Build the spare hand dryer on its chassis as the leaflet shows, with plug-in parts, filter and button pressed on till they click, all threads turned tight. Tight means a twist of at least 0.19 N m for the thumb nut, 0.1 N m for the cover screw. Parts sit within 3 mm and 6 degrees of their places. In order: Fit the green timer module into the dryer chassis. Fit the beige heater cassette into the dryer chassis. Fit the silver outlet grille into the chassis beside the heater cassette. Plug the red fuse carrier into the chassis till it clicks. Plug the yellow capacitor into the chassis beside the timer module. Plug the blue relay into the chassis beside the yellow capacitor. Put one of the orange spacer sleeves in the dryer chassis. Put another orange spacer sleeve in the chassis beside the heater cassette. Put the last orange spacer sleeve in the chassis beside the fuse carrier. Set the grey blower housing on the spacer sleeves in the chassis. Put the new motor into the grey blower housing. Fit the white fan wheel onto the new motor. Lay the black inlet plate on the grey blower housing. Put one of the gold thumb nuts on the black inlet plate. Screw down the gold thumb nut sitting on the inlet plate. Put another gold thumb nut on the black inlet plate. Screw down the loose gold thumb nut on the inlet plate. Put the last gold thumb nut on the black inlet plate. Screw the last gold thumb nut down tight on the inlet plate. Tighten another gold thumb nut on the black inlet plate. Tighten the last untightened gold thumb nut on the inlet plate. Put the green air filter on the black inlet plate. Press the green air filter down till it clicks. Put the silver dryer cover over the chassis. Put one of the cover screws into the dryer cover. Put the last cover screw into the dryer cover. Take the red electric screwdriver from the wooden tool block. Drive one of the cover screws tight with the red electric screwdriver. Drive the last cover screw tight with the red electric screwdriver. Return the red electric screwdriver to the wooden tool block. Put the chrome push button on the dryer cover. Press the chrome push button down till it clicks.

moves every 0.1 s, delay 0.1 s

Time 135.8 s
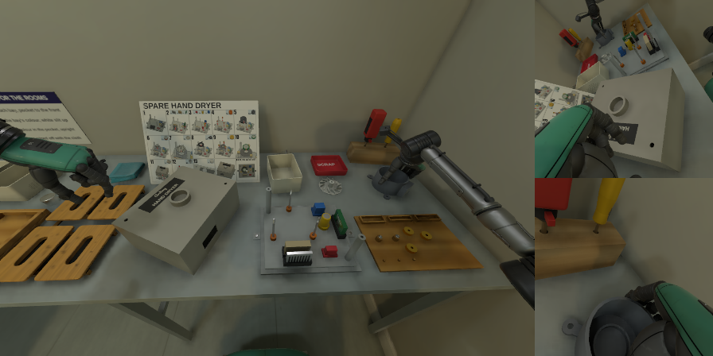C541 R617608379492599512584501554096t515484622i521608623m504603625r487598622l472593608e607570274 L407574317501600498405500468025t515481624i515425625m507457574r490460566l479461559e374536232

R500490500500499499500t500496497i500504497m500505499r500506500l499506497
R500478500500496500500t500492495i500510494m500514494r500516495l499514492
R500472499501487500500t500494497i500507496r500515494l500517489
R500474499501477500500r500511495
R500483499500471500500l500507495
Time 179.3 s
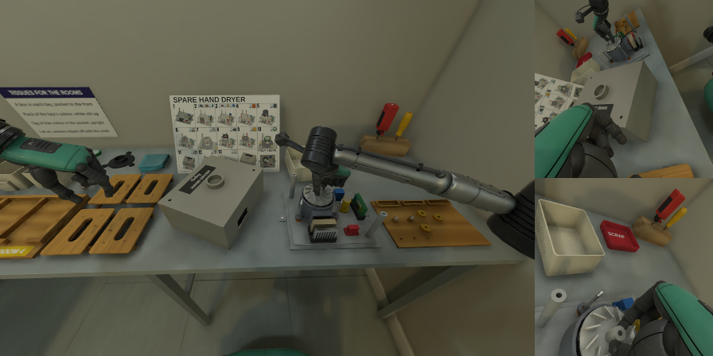C541 R541592345503600502568497573004t516534624i516560625m507545563r490543556l478542551e600552288 L406574317501600498405500468025t515481624i515425625m507457574r490460566l479461559e374536232

R500500500
R500501500
R500503500
R500504499
R500504499
R500504500
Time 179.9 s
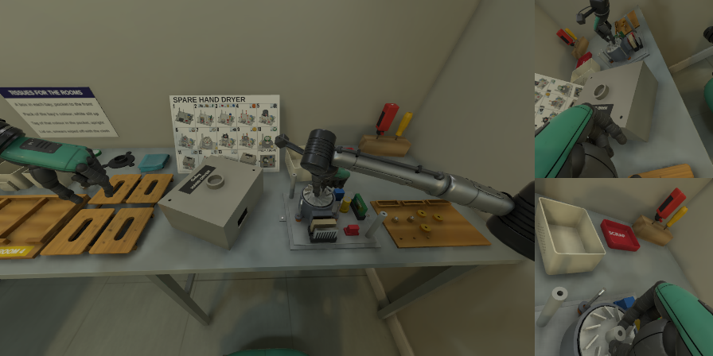C541 R541593345503600502568497573004t516534624i516560625m507545563r490543556l478542551e600552288 L406574317501600498405500468025t515481624i515425625m507457574r490460566l479461559e374536232

R500505500
R500505500
R500505500t499509497
R500504499
R500504499
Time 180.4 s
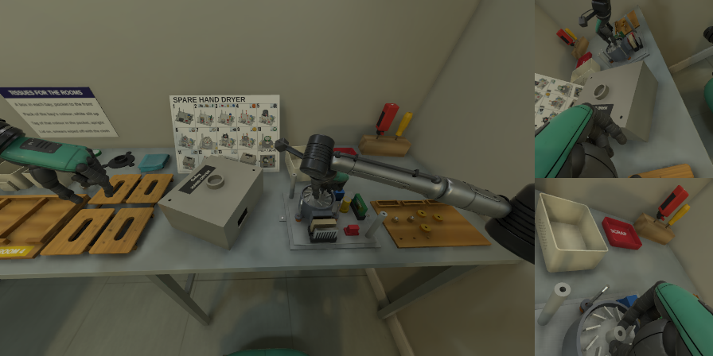C541 R541596345503600502568497573004t515534624i516560625m507545563r490543556l478542551e600554288 L406574317501600498405500468025t515481624i515425625m507457574r490460566l479461559e374536232

R500504500
hold
hold
R501500499
R501500498
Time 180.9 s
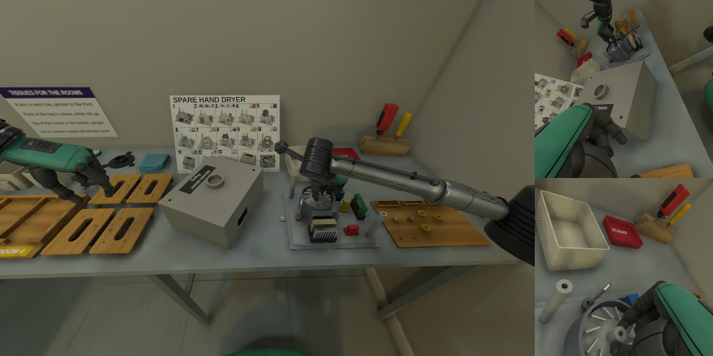C541 R541597345503600502568497573004t515533624i516560625m507545563r490543556l478542551e600554288 L407574317501600498405500468025t515481624i515425625m507457574r490460566l479461559e374536232

hold
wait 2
R500501499t501505499i501495499
Rt500499500i500499500
Ri500501500
R500501500t500498500i500501500
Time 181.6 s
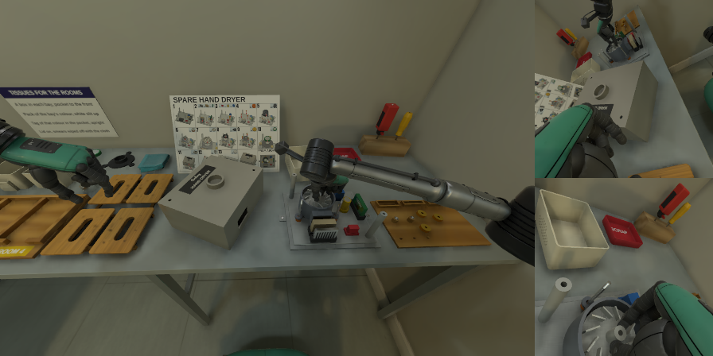C541 R542597344503600502568497573005t515533624i516561626m507545563r490543556l478542551e600554288 L406574317501600498405500468025t515481624i515425625m507457574r490460566l479461559e374536232

Rt500498500i500502500
R500498500t500497500i500503500
R501490500t500495500i499505500m500499504r500499504l501498502
R506480499t500495500l501497503
R521474498m500499508r500498507l500498505e516485491
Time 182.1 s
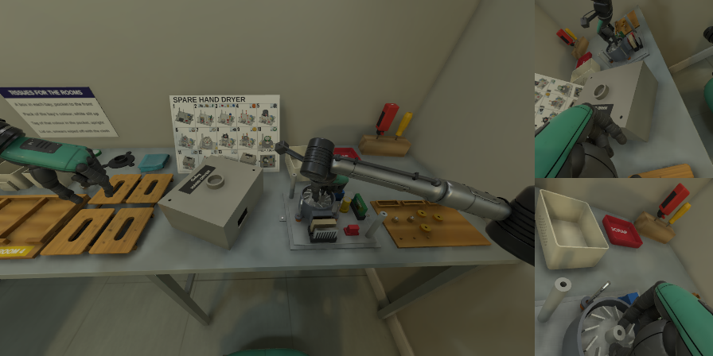C541 R542595344503600502568497573012t515528624i515566626m507544565r490542558l479540552e601553287 L407574317501600498405500468025t515481624i515425625m507457574r490460566l479461559e374536231

R537473497499500500500m500500505
R547474495m500501504r500500503l500499503
R551477495499500501500m500500502r500500502l501500502
R552478495m499500502r500500502
R551479495m499500502l501500502
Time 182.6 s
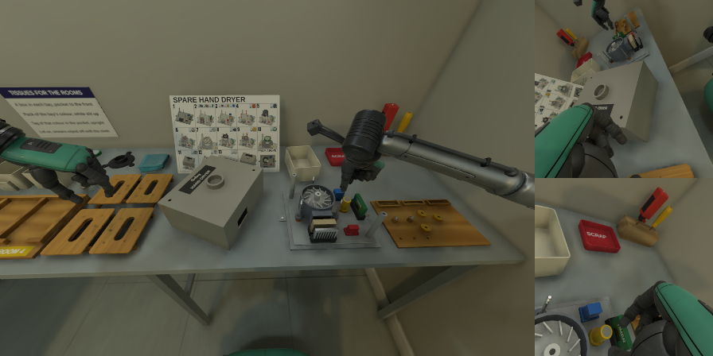C541 R561583342502600501568498573015t515526624i515567626m507544571r490541563l479538557e614546277 L406574317501600498405500468025t515481624i515425625m507457574r490460566l479461559e374536232

R550480495m500500502r500500502l500500502
R547481496m500500502r500499501
R537485497500500501500
R526490497
R513495498499500500500
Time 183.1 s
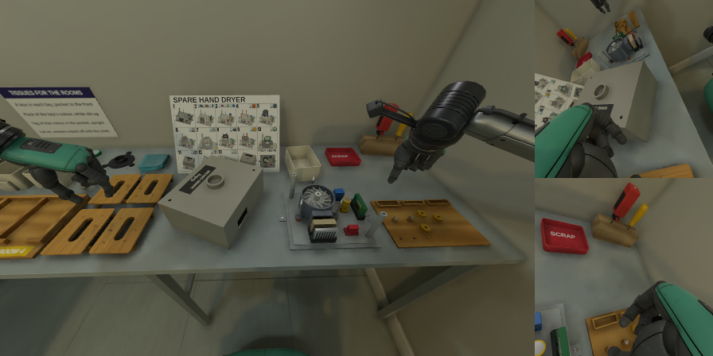C541 R586573340501600501568499574015t515526624i515567626m506544574r490540566l479539559e625540259 L406573317501600498405500468025t515481624i515425625m507457574r490460566l479461559e374536232

hold
hold
hold
R500500500
B500503500
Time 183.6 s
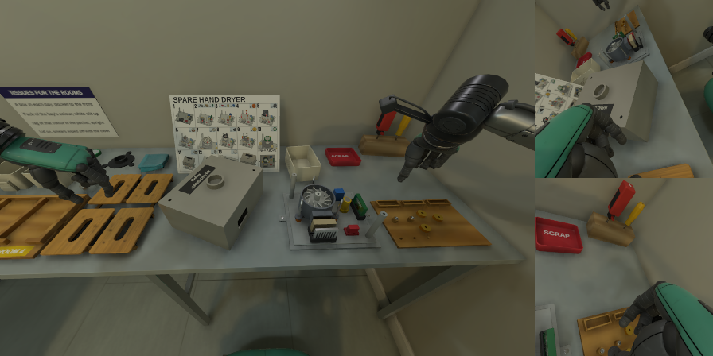C541 R589571340501600500568500574015t515526624i515567626m506544574r490540566l479539560e626540257 L406574317501600498405500468025t515481624i515425625m507457574r490460566l479461559e374536231

B500509500
B500516500
B500523500
B500529500
B499535500
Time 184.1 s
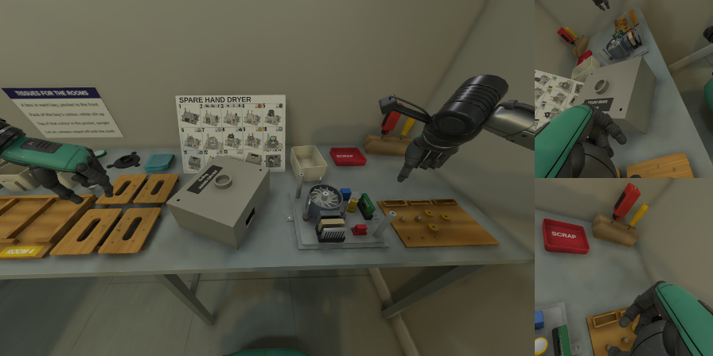C541 R589572340500600500568500574015t515526624i515567626m506544574r490540566l479539560e626540257 L406573317501600498405500468025t515481624i515425625m507457574r490460566l479461559e374536232

B499540500
B500545500
B500549500
B500553500
B499556500
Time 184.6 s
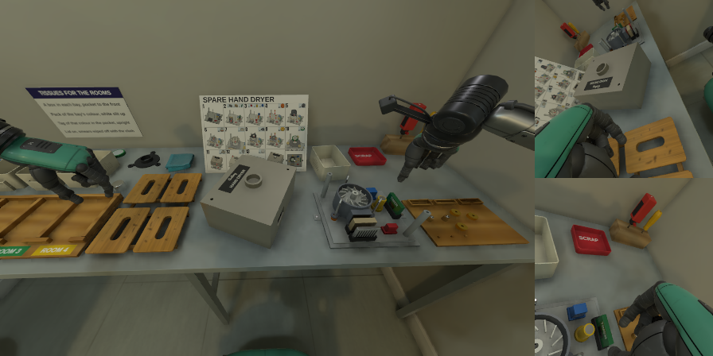C541 R589572340500600500568500574015t515526624i515567626m506544574r490540566l479539560e626540257 L406573317501600498405500468025t515481624i515425625m507457574r490460566l479461559e374536231

B499559500
B500561500
B500562500
B500562500
B499562500
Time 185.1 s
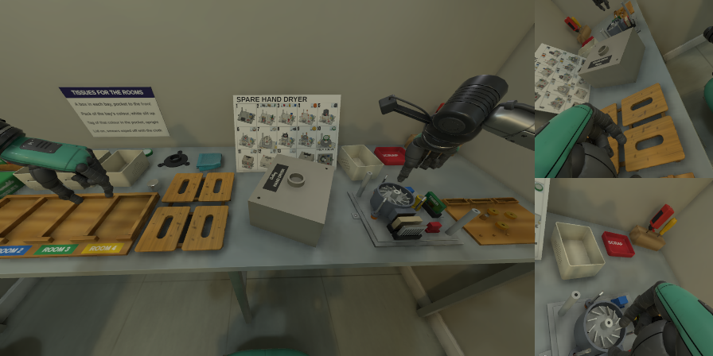C541 R589572340501600500568500574015t515526624i515567626m506544574r490540566l479539560e626540257 L407574317501600498405500468025t515481624i515425625m507457574r490460566l479461559e374536231

B500561500
B499560500
B500557500
B500554500
B500550500
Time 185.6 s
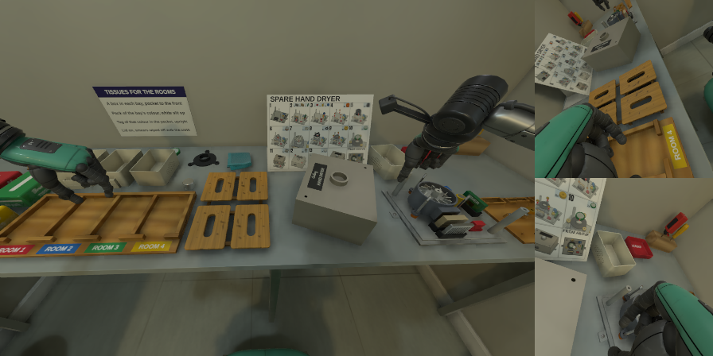C541 R589571340501600500568500574015t515526624i515567626m506544574r490540566l479539560e627540257 L407574317501600498405500468025t515481624i515425625m507457574r490460566l479461559e375536232

B499546500
B499541500
B500536500
B500530500
B500524500
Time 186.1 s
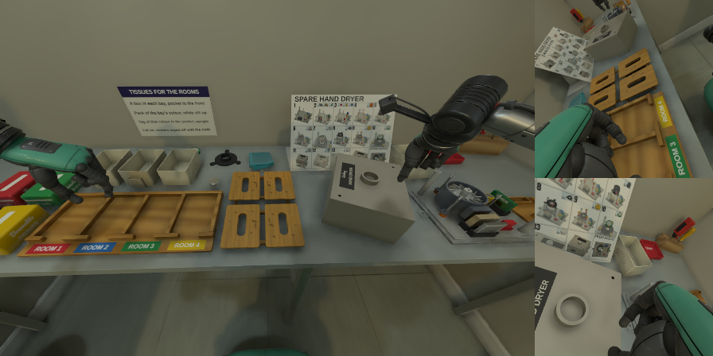C541 R589571340501600500568500574015t515526624i515567626m506544574r490540566l479539560e628540257 L407574317501600499405500468025t515481624i515425625m507457574r490460566l479461559e377536232

B500517500
B500511500
hold
B503504500
B510508500
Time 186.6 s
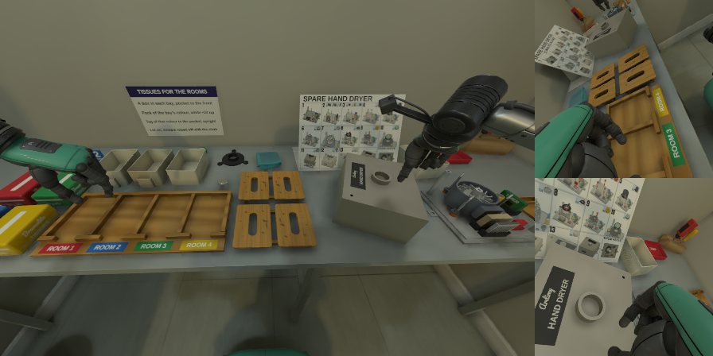C541 R589571340501600500568500574015t515526624i515567626m506544574r490540566l479539560e626540257 L406573317501600499405500468025t515481624i515425625m507457574r490460566l479461559e374536232

B518515500
B524522500
B530527500
B535531499
B538534499
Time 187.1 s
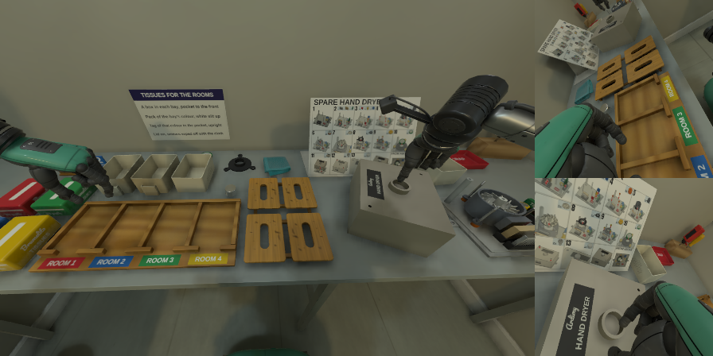C541 R589571340501600500568500574015t515526624i515567626m506544574r490540566l479539560e628540255 L407574317501600499405500468025t515481624i515425625m507457574r490460566l479461559e376536230

B539535499
B540536500
B540536500
B539534500
B535531499
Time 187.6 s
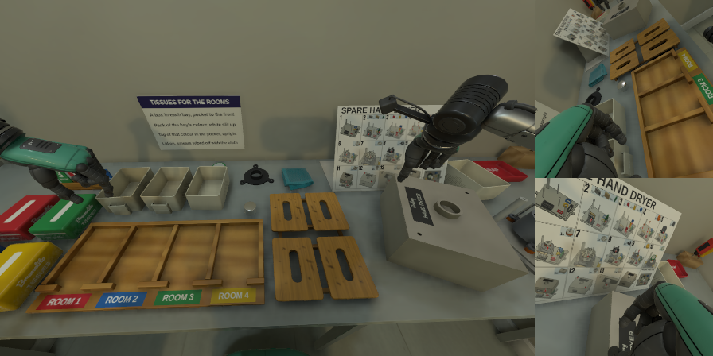C541 R589572340501600500568500574015t515526624i515567626m506544574r490540566l479539560e628540255 L407574317501600498405500468025t515481624i515425625m507457574r490460566l479461559e376536229

B531527499
B525522499
B519517500
B512511500
hold
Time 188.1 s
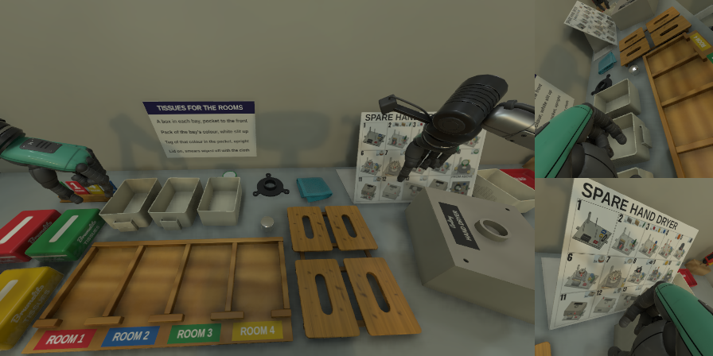C541 R589572340501600500568500574015t515526624i515567626m506544574r490540566l479539560e627540256 L407574317501600498405500468025t515481624i515425625m507457574r490460566l479461559e375536230

hold
hold
hold
hold
hold
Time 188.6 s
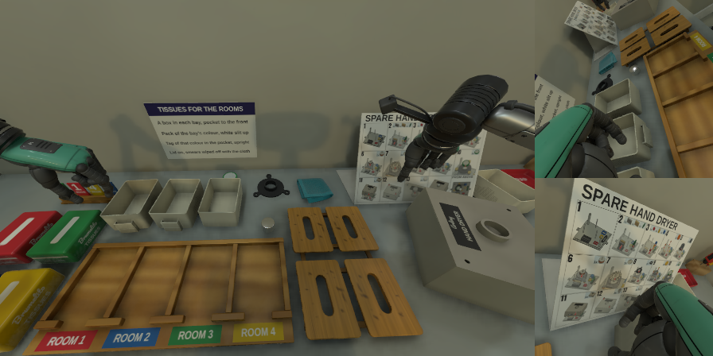C541 R589572340500600500568500574015t515526624i515567626m506544574r490540566l479539560e626540257 L406573317501600499405500468025t515481624i515425625m507457574r490460566l479461559e374536232

L510501506500498500500t500506500i500494500
L523501512500496500500t500512500i500488500
L536502519500495500500t500513500i500487500
L546504525500493500500
L550506529501492500500
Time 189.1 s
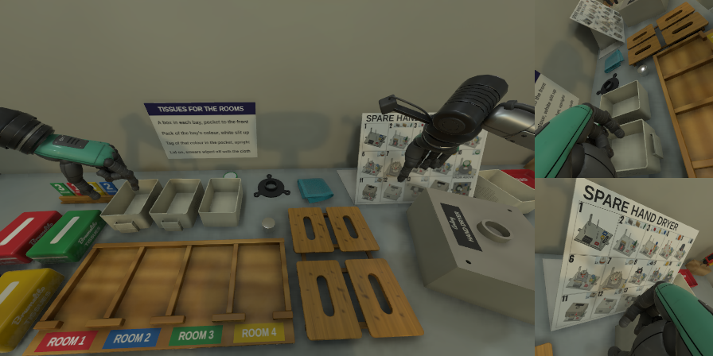C541 R589572340501600500568500574015t515526624i515567626m506544574r490540566l479539560e626540257 L420575325501600498408500461044t515494624i515412625m507457574r490460566l479461559e376538240

L552506529501492500500
L552507529501491500500
L552507529501491500500e516505538
L552508529501491500500
L552508529501491500500
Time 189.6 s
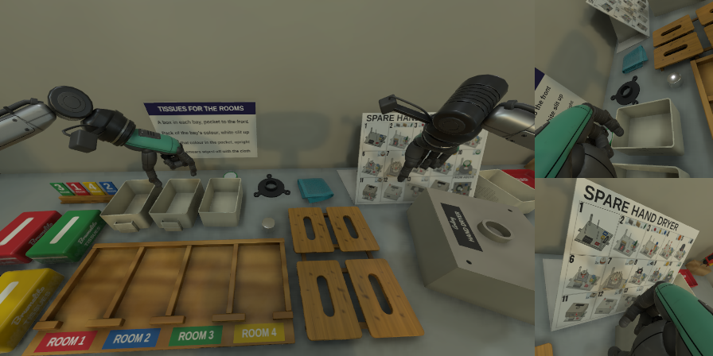C541 R589571340501600500568500574015t515526624i515567626m506544574r490540566l479539560e626540257 L445578339500600498414499449046t515495624i515411625m507457574r490460566l479461559e381542256

L552510529501492500500
L552511529501492500500
L552512529501491500500e534501537
L551513529501491500500
L550514529501491500500
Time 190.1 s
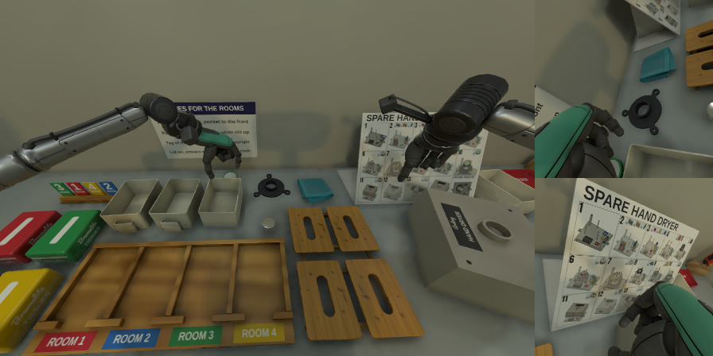C541 R589571340501600500568500574015t515526624i515567626m506544574r490540566l479539560e626540257 L473584355500600499423499436046t515495624i515411625m507457574r490460566l479461559e396544277

L550517528501492500500
L549520528501492500500
L548524527501492500500
L543530525501492500500
L536535521501494501500
